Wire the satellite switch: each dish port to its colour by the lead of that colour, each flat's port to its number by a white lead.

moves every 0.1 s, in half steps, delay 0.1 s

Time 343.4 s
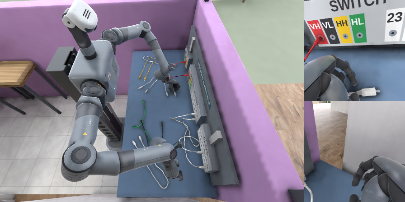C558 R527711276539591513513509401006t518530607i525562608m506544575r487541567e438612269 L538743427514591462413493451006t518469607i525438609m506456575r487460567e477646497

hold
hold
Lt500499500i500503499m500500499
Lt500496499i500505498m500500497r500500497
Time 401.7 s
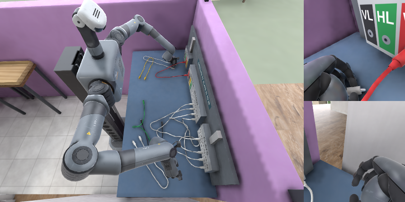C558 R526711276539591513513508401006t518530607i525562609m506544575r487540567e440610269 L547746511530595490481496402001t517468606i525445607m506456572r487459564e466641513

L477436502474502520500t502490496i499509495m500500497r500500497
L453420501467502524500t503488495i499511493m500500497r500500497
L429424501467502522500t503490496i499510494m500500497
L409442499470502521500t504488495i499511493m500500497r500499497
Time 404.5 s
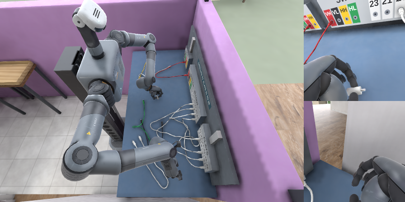C558 R526711276539591512513508401006t518530607i525562609m506544575r487540567e440610269 L502738406512595473423492437001t517468607i525445608m506455563r486457557e488663486

L507534473e528496450
L501524492e513496474
Lt504488495i499511493e506496491
Lt503492497i499507496
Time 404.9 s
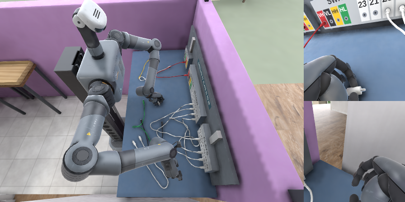C558 R526711275539591513513508401006t518530607i525562609m506544575r487540567e440610269 L504745399517595473422497437001t517467607i525445608m506455563r486457557e495663473

Lt503494498i500506497
hold
Lt502495498i500505497
L500500500t500498499i500502499e505492495
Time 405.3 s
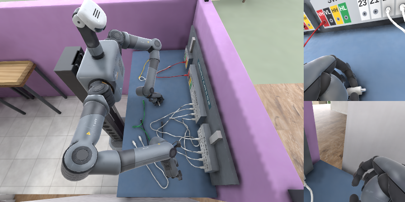C558 R526711276539591513513508401006t518530607i525562609m506544575r487540567e439611269 L504745399517595473422496437002t517468607i525445609m506455563r486457557e496663473

L500498500t499500500i500499500e510486492
L500498500t500501500e510484490
L500496500t500502500i500498500e512482490
L502496500t500503500e512482490
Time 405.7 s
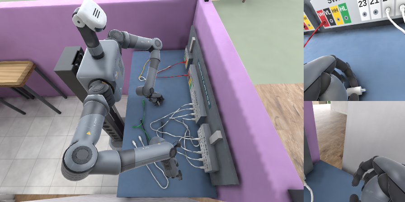C558 R526711276539591513513508401006t518530607i525562609m506544575r487540567e440610269 L504745399517595473422496437004t516469607i525443609m506455563r486457557e497660472

L500492500t501506501i501493500m500501502r500501502e512482490
L500472500t500508501i501489500m500501506r500501505e521460484
L500452500t501505500r500501505e528438481
L500446500t500501500m500500506r500501506e520444490
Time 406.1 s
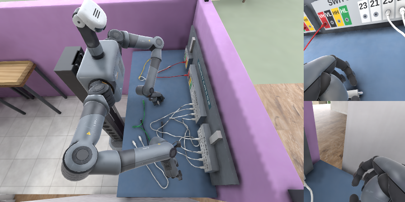C558 R526711276539591512513508401006t518530607i525562609m506544575r487540567e439611269 L504741399517595473422496437013t517476608i525436609m506456566r487458559e501655469

L500454500m500500506r500501505
L500474500t500499500m500500505r500501504
L500492500
hold
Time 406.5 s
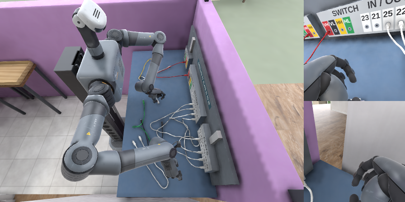C558 R526711276539591513513508401006t518530607i525562609m506544575r487540567e439610269 L504732399517595473422496437016t517477608i526431609m506456573r487460566e503646468

L500502500
R499502504500502500500 L501500504500498500500t500497500i500503500
R495504528500508500500 L506492523500494500500t500495500i500505500
R490508555500516500500 L511482549498488500500i500505500
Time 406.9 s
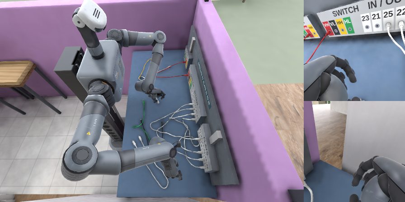C558 R526711276540591512512508401006t518530607i525562609m506544575r487540567e440610269 L504731399517595473423496437015t517476608i526432609m506456574r487460566e503646469

R484510587500526500500 L516478576498482500500i500504500
R480512606500536500500 L519478595498476500500t500498500
R479514612500540500500 L522478602496474499500t500498500
R479514612500538500500 L524478600496474497500t500501499i500502499
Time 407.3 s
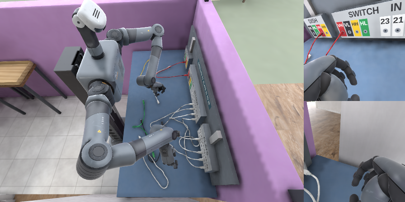C558 R522712292541591505494508401006t518530607i525562609m506544575r487540567e454610271 L507726414521594474431495428008t517471608i525438609m506456574r487460566e500639481

R477516612500538502500 L522478600498474498500t501496497i500506497m500500498r500500498
R478516610500538502500 L522480602498474500500t500500499i500501499m500500501r500500501
R478516610500538500500 L522482602498474500500t501495498i500504498m500500499r500500499
R477516612500536500500 L522480602498472498500t499501502i500496502m500500501r500500501
